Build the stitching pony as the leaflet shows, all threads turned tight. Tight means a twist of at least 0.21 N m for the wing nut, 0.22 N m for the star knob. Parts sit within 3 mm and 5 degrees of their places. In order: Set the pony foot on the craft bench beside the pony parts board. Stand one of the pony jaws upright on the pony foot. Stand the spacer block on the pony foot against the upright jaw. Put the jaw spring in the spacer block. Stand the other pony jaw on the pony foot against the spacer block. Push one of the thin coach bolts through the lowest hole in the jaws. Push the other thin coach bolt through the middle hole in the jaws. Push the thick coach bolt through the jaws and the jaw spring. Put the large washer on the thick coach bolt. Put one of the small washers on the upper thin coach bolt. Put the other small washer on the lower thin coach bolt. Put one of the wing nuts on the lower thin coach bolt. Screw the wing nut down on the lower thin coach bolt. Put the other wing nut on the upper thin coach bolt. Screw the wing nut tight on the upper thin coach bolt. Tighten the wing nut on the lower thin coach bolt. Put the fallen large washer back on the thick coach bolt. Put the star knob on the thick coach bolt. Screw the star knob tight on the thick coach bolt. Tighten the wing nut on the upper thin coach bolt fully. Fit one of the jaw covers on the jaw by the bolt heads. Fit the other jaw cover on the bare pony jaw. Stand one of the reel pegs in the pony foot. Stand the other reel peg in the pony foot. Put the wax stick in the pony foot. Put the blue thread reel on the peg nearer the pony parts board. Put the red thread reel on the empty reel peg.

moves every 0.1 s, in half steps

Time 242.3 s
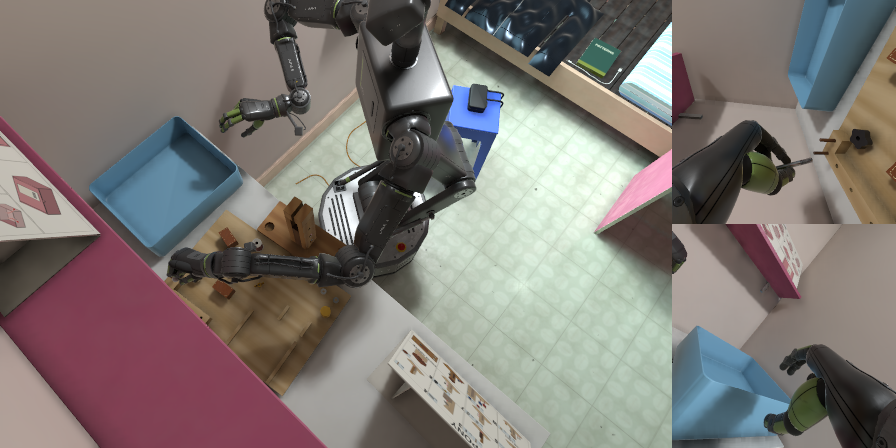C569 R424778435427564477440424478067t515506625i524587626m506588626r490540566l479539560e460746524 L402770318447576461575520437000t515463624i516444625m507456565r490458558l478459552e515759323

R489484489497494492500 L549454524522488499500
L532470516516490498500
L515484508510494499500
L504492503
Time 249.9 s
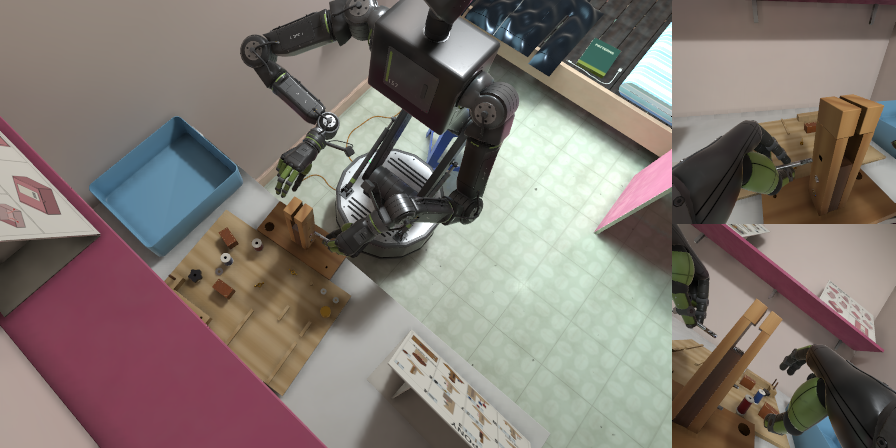C569 R468777385457566438463425446067t515506625i524587626m506588626r490540566l479539560e446744480 L497775345437576518550522583000t515463624i516444625m507456565r490458558l478459552e599789378

hold
hold
L496496507
L492496511500498500500
L490498510
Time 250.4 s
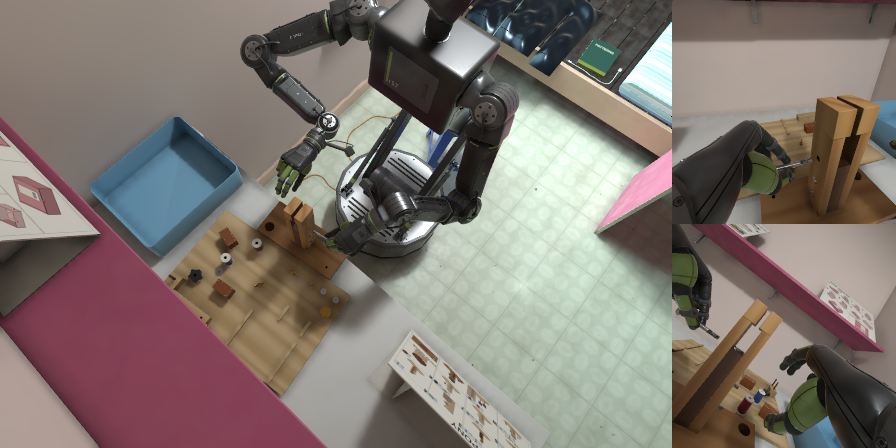C569 R468777385457566438463425446067t515506625i524587626m506588626r490540566l479539560e446744480 L496775346437576517550522584000t515463624i516444625m507456565r490458558l478459552e597789379

L494498506
L498498504
hold
hold
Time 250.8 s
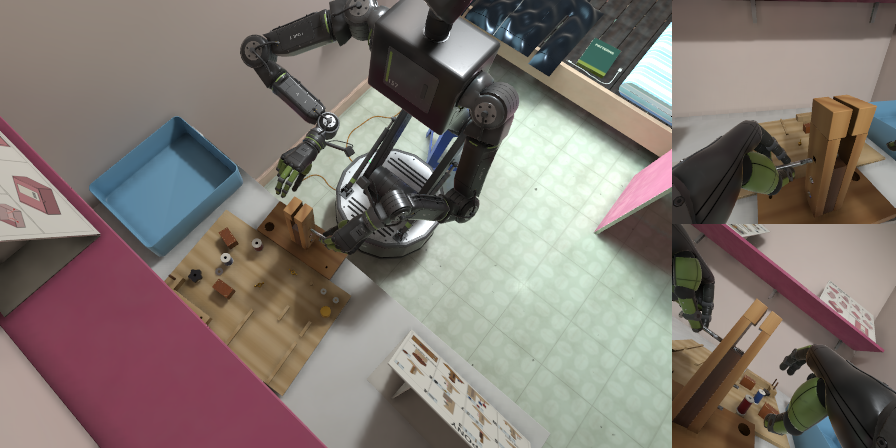C569 R468777385457566438463425446067t515506625i524587626m506588626r490540566l479539560e446744480 L495775347437576517550522584000t515463624i516444625m507456565r490458558l478459552e597789379

L499496502498502499500
L496496503
L495498504
L497498505
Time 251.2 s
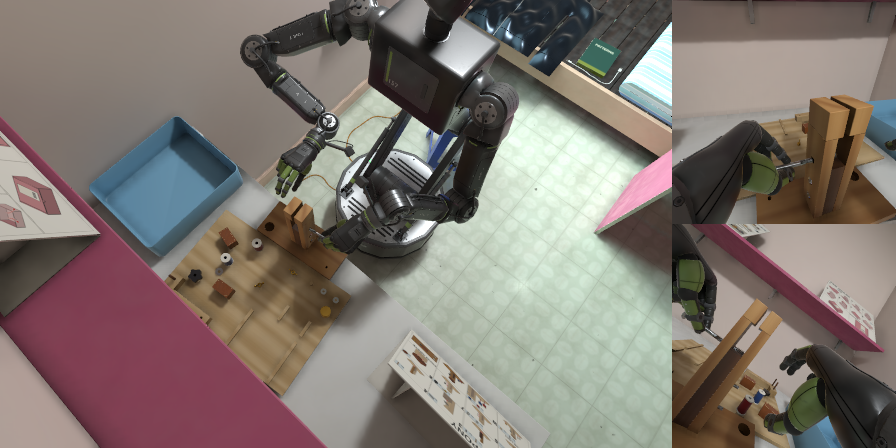C569 R468777385457566438463425446067t515506625i524587626m506588626r490540566l479539560e446744480 L494775347438576517551522583000t515463624i516444625m507456565r490458558l478459552e596789379

L494498506
L494498506
L494498506
L497498505
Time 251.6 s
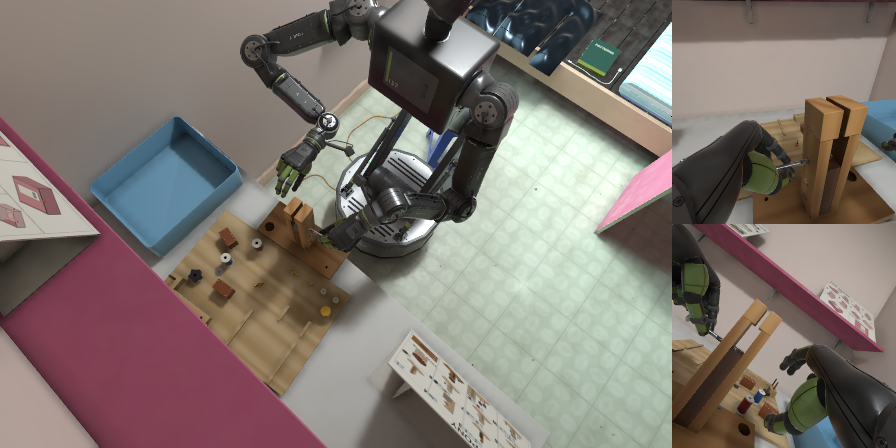C569 R468777385457566438463425446067t515506625i524587626m506588626r490540566l479539560e446744480 L492775348438576517551522583000t515463624i516444625m507456565r490458558l478459552e594789380

hold
hold
hold
L493498505
L484496512
